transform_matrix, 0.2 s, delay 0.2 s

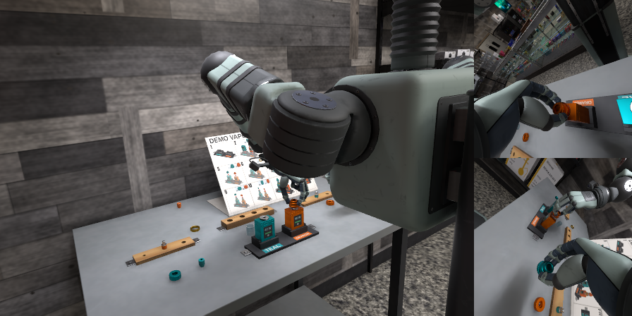R 415 -250 113, 0 0 -100, 26 97 0, 19, tips 13 22 104, 20 52 106, 5 54 105, -8 36 47. L 405 -48 107, -1 0 -100, 76 65 -1, 18, tips 14 -23 104, 20 -54 105, 4 -53 105, -8 -36 46. Base. Camera -240 497 451, 85 -48 -24, -50 -86 -7
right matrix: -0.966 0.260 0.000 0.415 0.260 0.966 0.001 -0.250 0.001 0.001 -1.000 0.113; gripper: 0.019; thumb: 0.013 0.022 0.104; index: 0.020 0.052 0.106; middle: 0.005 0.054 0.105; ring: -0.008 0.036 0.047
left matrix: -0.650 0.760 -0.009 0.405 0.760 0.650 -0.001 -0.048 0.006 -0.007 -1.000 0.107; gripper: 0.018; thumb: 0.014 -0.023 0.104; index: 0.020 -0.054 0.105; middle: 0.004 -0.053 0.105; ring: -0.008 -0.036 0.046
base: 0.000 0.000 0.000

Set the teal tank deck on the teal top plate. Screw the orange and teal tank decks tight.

right matrix: -0.966 0.260 0.000 0.415 0.260 0.966 0.000 -0.249 0.000 0.000 -1.000 0.113; gripper: 0.004; thumb: 0.014 0.033 0.102; index: 0.019 0.045 0.103; middle: 0.005 0.047 0.103
left matrix: -0.653 0.757 -0.009 0.404 0.757 0.653 0.002 -0.048 0.007 -0.006 -1.000 0.107; thumb: 0.013 -0.022 0.104; index: 0.020 -0.055 0.105; middle: 0.004 -0.054 0.105
